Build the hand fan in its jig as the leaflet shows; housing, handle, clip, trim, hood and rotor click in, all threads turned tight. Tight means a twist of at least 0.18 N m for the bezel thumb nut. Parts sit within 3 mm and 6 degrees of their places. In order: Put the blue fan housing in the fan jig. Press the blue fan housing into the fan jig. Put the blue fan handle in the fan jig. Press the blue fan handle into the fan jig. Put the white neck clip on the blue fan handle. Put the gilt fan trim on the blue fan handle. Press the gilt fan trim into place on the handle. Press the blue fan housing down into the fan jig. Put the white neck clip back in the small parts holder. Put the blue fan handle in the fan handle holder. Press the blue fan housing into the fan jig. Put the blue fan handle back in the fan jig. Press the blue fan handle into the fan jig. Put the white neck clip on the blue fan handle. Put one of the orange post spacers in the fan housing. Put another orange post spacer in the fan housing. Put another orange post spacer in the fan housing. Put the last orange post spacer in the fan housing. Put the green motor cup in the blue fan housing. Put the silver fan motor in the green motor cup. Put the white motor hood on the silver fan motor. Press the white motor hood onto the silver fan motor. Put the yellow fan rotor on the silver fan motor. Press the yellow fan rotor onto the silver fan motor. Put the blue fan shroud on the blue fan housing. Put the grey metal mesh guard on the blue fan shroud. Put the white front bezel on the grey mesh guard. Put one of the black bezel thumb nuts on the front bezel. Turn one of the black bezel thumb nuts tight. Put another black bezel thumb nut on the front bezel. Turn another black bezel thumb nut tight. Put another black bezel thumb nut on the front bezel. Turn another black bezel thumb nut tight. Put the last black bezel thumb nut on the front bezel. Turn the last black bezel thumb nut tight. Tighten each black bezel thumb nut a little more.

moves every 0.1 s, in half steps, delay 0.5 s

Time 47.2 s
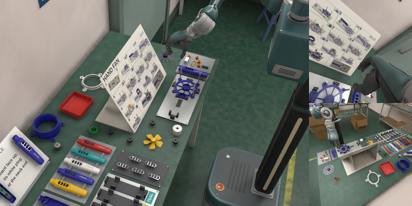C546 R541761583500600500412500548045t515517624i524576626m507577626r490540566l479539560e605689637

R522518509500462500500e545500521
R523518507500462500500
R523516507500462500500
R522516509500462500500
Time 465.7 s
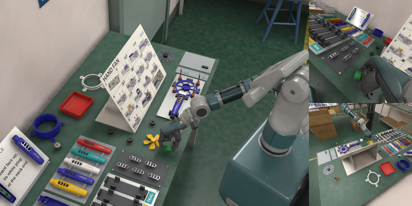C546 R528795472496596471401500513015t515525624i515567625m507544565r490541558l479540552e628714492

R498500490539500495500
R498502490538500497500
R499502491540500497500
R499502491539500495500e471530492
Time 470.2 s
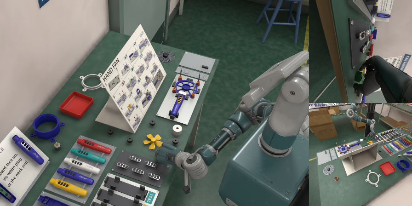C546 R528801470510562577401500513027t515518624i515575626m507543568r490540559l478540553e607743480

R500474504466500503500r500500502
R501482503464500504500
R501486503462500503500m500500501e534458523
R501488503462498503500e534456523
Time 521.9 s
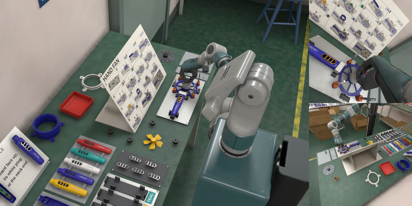C546 R556788568501600500407501536000t516541622i523553623m506553623r490540559l479540553e599736483

R502498496t500496501i500504501m500502501r500500502l501500502
R502492496t499488501i501511501m501510501
Rt500481501i501519501m501518501r500500502l500500502
Rt500481500i500518500m500519500r500500502l500500502
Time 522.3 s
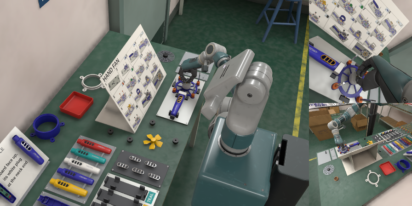C546 R555788568500600500407500537005t515537623i523557624m506557624r490541561l478540555e600736483

Rt500488500
hold
Rm500501500
hold
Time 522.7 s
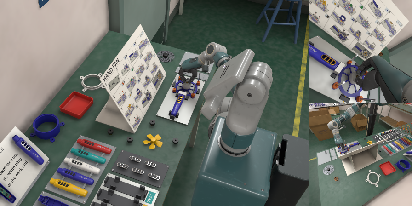C546 R555788568501600500407500537013t515533624i524561625m506561625r490541564l479539558e600736483

hold
R500500496
R502510496
R501522498
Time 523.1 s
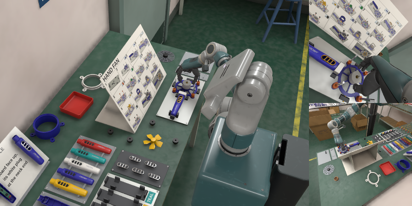C546 R555787568500600500407500537049t515515624i524579625m506579625r490541566l479539560e600736483

R501524498
R499516497
hold
hold
hold
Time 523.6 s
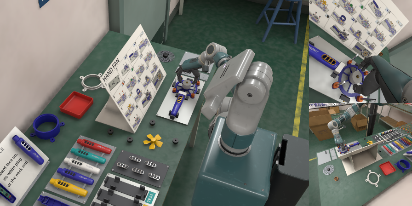C546 R555789568500600500407500537050t515514624i524579625m506579625r490541566l479539560e600736483

R502500496t500506500i500495500m500495500
hold
Ri500495500m500495500
Rt500504500i500495500m500495500
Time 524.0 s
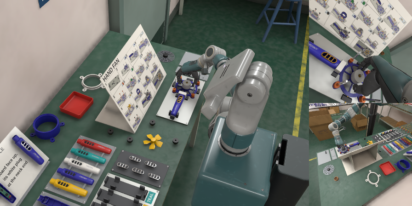C546 R555792568500600500407500537050t515514624i524579625m506579625r490541566l479539560e599737483

Rt500504500i500495500m500495500
Rt500501500i500498500m500495500
Rt500503499m500499499
Rt501507498i500497499m500497498r500500497l500500497
R502496496l501500497
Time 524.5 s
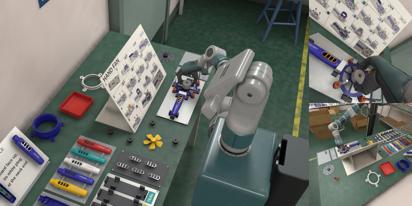C546 R555792568500600500407500537039t515520624i524574625m506574625r490541566l479539560e599737483

R499490497t501507499i500496499m500496499r500500497
R499486497r500500497l501501498
Rl500500498
Rr500500497l500500498
Rr500500497l500500498
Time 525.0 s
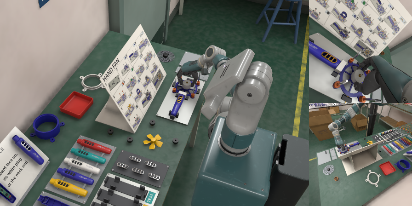C546 R555792568500600500407500537036t515521624i524572625m506572625r490541564l479539558e599737483

hold
hold
Rt500504500i499498500m500498500
Rt500501500i500501500m500501500r500500501l500500501
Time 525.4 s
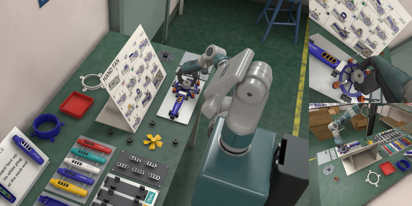C546 R555791568501600500407500537036t515521624i524572625m506571625r490541561l479540555e599737483

Rt500499500
Rt500499500i500502500m500502500
Rt500498500i500503500m500503500
Rt500497500i500503500m500503500
Rt500496500i500504500m500504500
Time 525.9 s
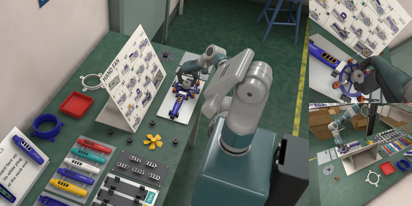C546 R555791568500600500407500537037t515520624i524572625m506572626r491541559l479540554e599737483

Rm500504500r500500502l500500502
Rr500500503l500500503
Rr499500504
hold
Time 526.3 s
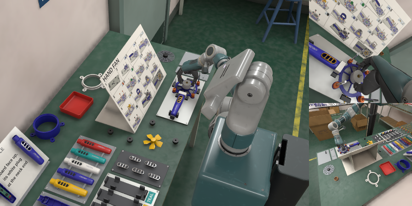C546 R555790568500600500407500537041t515518624i524575625m506574625r491541560l479540554e599737483

Rr500500502l500500502
Rr500500502
hold
hold
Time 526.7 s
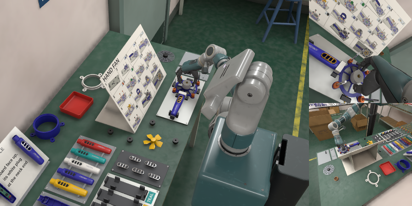C546 R555790568500600500407500537048t515515624i524578625m506578625r491540562l478540557e599737483

R502470496l501499501
R499440493
R491414479502494501500
R482414460500490500500
R469440435500482500500e528496486
R458476413500476500500
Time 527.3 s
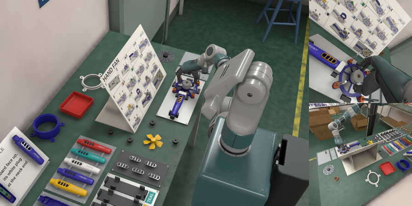C546 R555790568500600500407500537048t515515624i524578625m506579625r490540566l478540559e599737483

R452502402500472500500
R451514399498472499500
R451520399498472499500
R451522399497472501500
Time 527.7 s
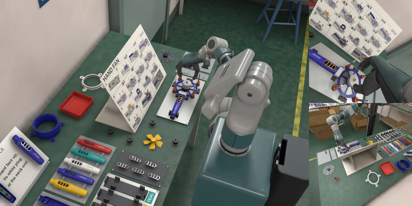C546 R553776564500600501406500533048t515515624i524578625m506579625r490540566l479539560e604735482

R451520399499472502500
R450520401499472502500
R450520401500472500500
R450520401500474500500
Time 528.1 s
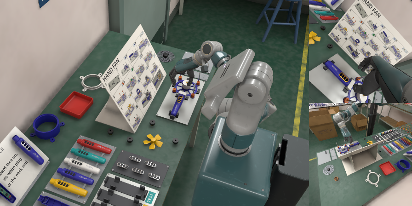C546 R544774546501600501401501516048t515515624i524578625m506579625r490540566l479539560e609739475

R452520402497474501500
R452518402497472501500
R452518402500472500500
R453518406500474500500
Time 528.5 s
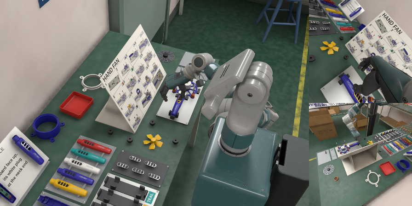C546 R533779525500600501400500496048t515515624i524578625m506579625r490540566l479539560e611743469

R462516421500478500500
R471510440499484502500
R480506459499490502500
R487504473499494502500
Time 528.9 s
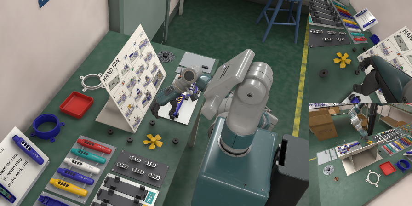C546 R523783505500600500403501476048t515515624i524578625m506579625r490540566l479539560e610747466

R495502487500496500500
hold
hold
hold
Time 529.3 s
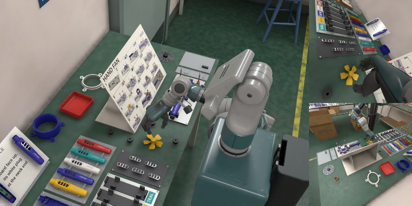C546 R515786489501600501408501461048t515515624i524578625m506579625r490540566l479539560e608749465

hold
R501522498t500505500i500495500m500495500
R503544499
R503550497t500505500i500495500m500495500
